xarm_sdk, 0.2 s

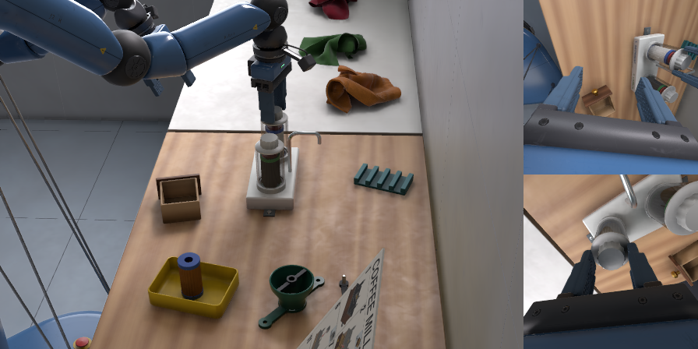R 589 59 948, 1 0 -100, -55 -84 0, 46. L 389 137 992, 41 -10 -91, 80 -44 41, 75. Base. Camera 386 -1449 1831, 9 82 -57, 99 -14 -4
right.set_servo_cartesian([588.7, 59.2, 947.7, -179.9, -0.3, -33.0])
right.set_gripper_position(419)
left.set_servo_cartesian([389.2, 137.3, 991.9, 155.7, -5.5, 63.9])
left.set_gripper_position(677)
base.move(0.0, 0.0, 0.0)

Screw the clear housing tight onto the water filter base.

right.set_servo_cartesian([588.3, 59.1, 947.9, -179.9, -0.3, -8.1])
base.move(-0.1, 0.1, 0.0)
